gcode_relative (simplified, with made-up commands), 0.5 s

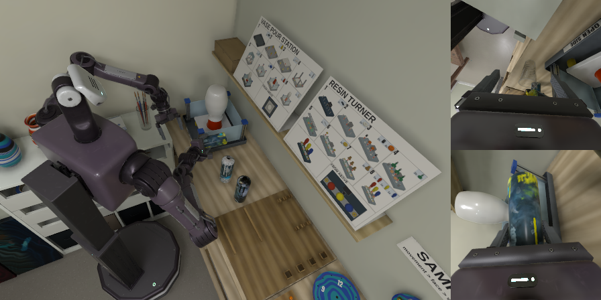R 529 -157 160, 94 7 -33, -28 -43 -86, 65. L 481 30 162, -18 -47 -86, 97 -22 -8, 110. Base. Camera -219 -591 1174, 58 25 -78, 50 -86 9

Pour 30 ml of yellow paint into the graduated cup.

T1 G91 G1 X1.1 Y-1.5 Z-11.5 A5.1 B5.7 C0.2 S55.3
T2 G91 G1 X0.0 Y0.3 Z0.0
